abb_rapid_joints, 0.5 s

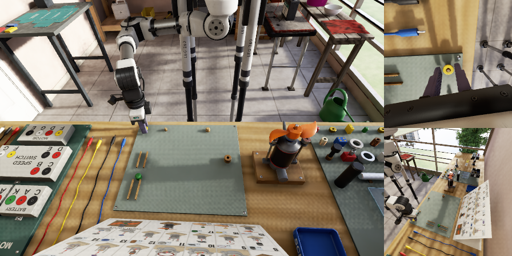R joints 101 85 -93 118 -96 90 -83, 562 -284 19, 0 0 -100, -98 -18 0, 27. Torso joints 605. Base. Camera 1071 -28 582, -67 -9 -74, -7 100 -6
MoveAbsJ [100.7,84.9,-92.7,118.1,-95.7,90.1,-82.9], vmax, fine, tool0;
g_MoveTo 27.0;
Set_torso [604.6];
Set_base [0.0,0.0,0.0];

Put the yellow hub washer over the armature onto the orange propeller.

g_MoveTo 18.3;
